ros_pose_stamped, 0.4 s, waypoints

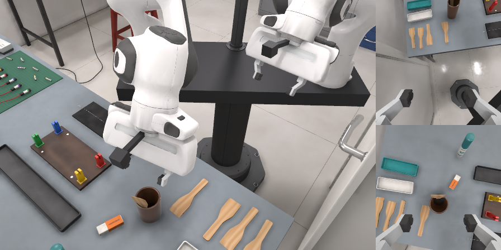R 716 -286 181, 42 -19 -89, -44 -90 -1, 80. L 499 7 250, 44 -33 -84, -69 -72 -8, 80. Camera 1083 -181 703, -69 -2 -72, -3 100 0
right_pose: {position: {x: 0.7157, y: -0.2857, z: 0.1811}, orientation: {x: 0.947, y: -0.220, z: 0.231, w: 0.048}}
right_gripper: {position: 0.0800}
left_pose: {position: {x: 0.4986, y: 0.0067, z: 0.2505}, orientation: {x: 0.884, y: -0.369, z: 0.276, w: 0.071}}
left_gripper: {position: 0.0797}

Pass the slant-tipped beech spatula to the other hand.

right_pose: {position: {x: 0.6896, y: -0.2736, z: 0.2505}, orientation: {x: 0.948, y: -0.221, z: 0.224, w: 0.049}}
left_pose: {position: {x: 0.4983, y: 0.0059, z: 0.2507}, orientation: {x: 0.884, y: -0.369, z: 0.277, w: 0.070}}
left_gripper: {position: 0.0800}
